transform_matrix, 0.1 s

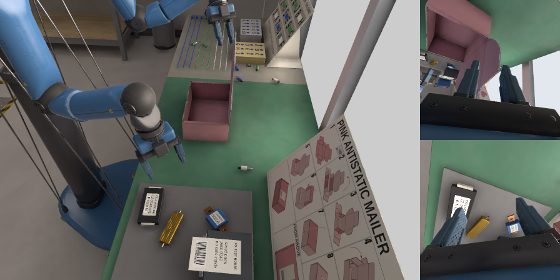R 418 -333 115, 18 -3 -98, 82 56 13, 84. L 555 194 216, 27 -58 -77, 91 42 1, 36. Base. Camera 569 -814 731, -5 69 -72, 100 8 1
right matrix: -0.546 0.817 0.185 0.418 0.827 0.561 -0.035 -0.333 -0.132 0.134 -0.982 0.115; gripper: 0.084
left matrix: -0.321 0.907 0.272 0.555 0.702 0.421 -0.575 0.194 -0.636 0.006 -0.772 0.216; gripper: 0.036
base: 0.000 0.000 0.000

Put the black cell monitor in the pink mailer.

right matrix: -0.291 0.946 0.146 0.398 0.954 0.298 -0.028 -0.368 -0.070 0.131 -0.989 0.110
left matrix: -0.190 0.966 0.173 0.586 0.740 0.257 -0.621 0.190 -0.645 0.010 -0.764 0.226
